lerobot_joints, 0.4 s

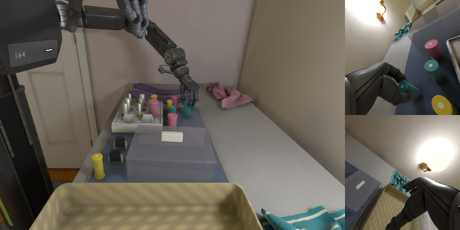R joints -14 128 25 112 102 -53 42, 503 -298 1134, 0 0 -100, 100 0 0, 81, tips 13 -10 103, 18 89 104, 3 90 105, -11 90 102, -24 88 86. L joints 93 41 -118 84 92 -25 4, 610 161 848, 3 -2 -100, -76 64 -4, 20, tips 12 -20 105, 20 -53 106, 6 -53 105, -8 -34 55, -18 -33 50. Torso joints 687. Base. Camera 630 -569 1143, -10 90 -43, 99 13 5
{"right_j1.pos": -14.2, "right_j2.pos": 127.6, "right_j3.pos": 24.7, "right_j4.pos": 111.7, "right_j5.pos": 102.4, "right_j6.pos": -52.7, "right_j7.pos": 41.8, "right_grip.pos": 100, "right_thumb_x.pos": 12.5, "right_thumb_y.pos": -10.3, "right_thumb_z.pos": 103.3, "right_index_x.pos": 17.7, "right_index_y.pos": 89.0, "right_index_z.pos": 104.3, "right_middle_x.pos": 3.3, "right_middle_y.pos": 89.6, "right_middle_z.pos": 105.3, "right_ring_x.pos": -10.5, "right_ring_y.pos": 89.9, "right_ring_z.pos": 102.2, "right_little_x.pos": -23.7, "right_little_y.pos": 87.8, "right_little_z.pos": 85.8, "left_j1.pos": 92.7, "left_j2.pos": 40.9, "left_j3.pos": -117.8, "left_j4.pos": 84.2, "left_j5.pos": 92.2, "left_j6.pos": -24.9, "left_j7.pos": 3.7, "left_grip.pos": 25, "left_thumb_x.pos": 12.2, "left_thumb_y.pos": -19.9, "left_thumb_z.pos": 104.6, "left_index_x.pos": 20.1, "left_index_y.pos": -53.1, "left_index_z.pos": 105.7, "left_middle_x.pos": 5.6, "left_middle_y.pos": -52.9, "left_middle_z.pos": 105.3, "left_ring_x.pos": -8.1, "left_ring_y.pos": -33.9, "left_ring_z.pos": 55.4, "left_little_x.pos": -17.6, "left_little_y.pos": -32.7, "left_little_z.pos": 49.8, "t1.pos": 687.5, "forward.pos": 0.0, "left.pos": 0.0, "turn_left.pos": 0.0}

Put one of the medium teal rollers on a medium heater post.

{"right_j1.pos": -14.0, "right_j2.pos": 127.6, "right_j3.pos": 24.8, "right_j4.pos": 111.7, "right_j5.pos": 102.5, "right_j6.pos": -52.8, "right_j7.pos": 41.8, "right_grip.pos": 100, "right_thumb_x.pos": 12.5, "right_thumb_y.pos": -10.3, "right_thumb_z.pos": 103.3, "right_index_x.pos": 17.8, "right_index_y.pos": 89.0, "right_index_z.pos": 104.3, "right_middle_x.pos": 3.3, "right_middle_y.pos": 89.6, "right_middle_z.pos": 105.3, "right_ring_x.pos": -10.6, "right_ring_y.pos": 89.9, "right_ring_z.pos": 102.2, "right_little_x.pos": -23.7, "right_little_y.pos": 87.8, "right_little_z.pos": 85.8, "left_j1.pos": 102.8, "left_j2.pos": 49.8, "left_j3.pos": -117.4, "left_j4.pos": 99.4, "left_j5.pos": 89.6, "left_j6.pos": -32.2, "left_j7.pos": 8.6, "left_grip.pos": 5, "left_thumb_x.pos": 13.8, "left_thumb_y.pos": -37.7, "left_thumb_z.pos": 100.7, "left_index_x.pos": 18.4, "left_index_y.pos": -43.3, "left_index_z.pos": 102.8, "left_middle_x.pos": 4.6, "left_middle_y.pos": -46.9, "left_middle_z.pos": 103.3, "left_ring_x.pos": -8.1, "left_ring_y.pos": -33.9, "left_ring_z.pos": 51.2, "left_little_x.pos": -16.7, "left_little_y.pos": -32.7, "left_little_z.pos": 47.0, "t1.pos": 686.9, "forward.pos": 0.0, "left.pos": 0.0, "turn_left.pos": 0.0}
